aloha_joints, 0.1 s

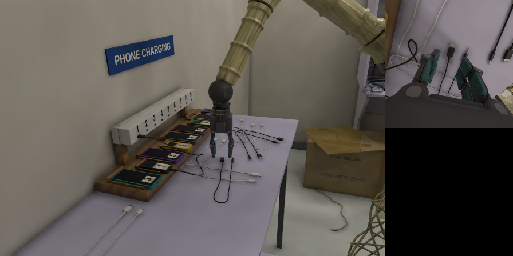R joints 133 16 13 106 -37 -35 133, 729 -232 852, 0 0 -100, -97 23 0, 48. Torso joints 596. Base. Camera 901 799 1356, -6 -93 -36, -100 8 -5
[2.328, 0.281, 0.221, 1.849, -0.648, -0.603, 2.315, 0.43, 0.596, 0.000, 0.000, 0.000]

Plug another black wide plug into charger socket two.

[2.327, 0.282, 0.221, 1.848, -0.648, -0.605, 2.314, 0.43, 0.596, 0.000, 0.000, 0.000]
